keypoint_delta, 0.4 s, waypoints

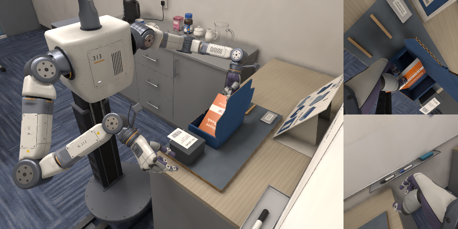R 9 606 509, 84 53 12, 14 0 -99, 27, tips 15 18 124, 16 76 125, 6 43 74, -10 40 66, -21 39 59. L 279 690 972, -56 41 -72, -41 -89 -19, 0, tips 23 -45 123, 15 -67 125, 7 -45 63, -10 -43 56, -22 -42 51. Camera 1663, 1 63 78, 100 -1 0

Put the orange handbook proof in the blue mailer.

R500500500500500495499500504t500500500i500500500m501500500r500500500l499500500 L498510497503505499503504500t498491496i501509498m500500500r500500500l500501500
